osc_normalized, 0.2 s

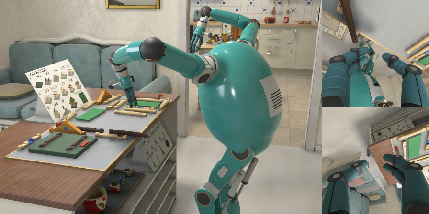R 414 -328 316, 25 7 -97, -1 100 7, 32, tips 0 -25 145, 12 24 147, -12 24 147. L 343 367 160, -7 -30 -95, 80 -59 13, 28, tips 0 23 145, 12 -22 147, -12 -22 147. Base. Camera -760 1648 669, 56 -77 -30, -81 -59 -1

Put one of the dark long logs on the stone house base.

[0.000, 0.000, 0.000, 0.000, 0.000, 0.000, 0.49, 0.000, 0.000, 0.000, 0.000, 0.000, 0.000, 0.000, 0.000, 0.000, -0.010, 0.045, -0.069, 0.200, 0.081, -0.001, 0.51, 0.000, 0.000, 0.000, 0.000, 0.000, 0.000, 0.000, 0.000, 0.000, 0.000, 0.000, 0.000]
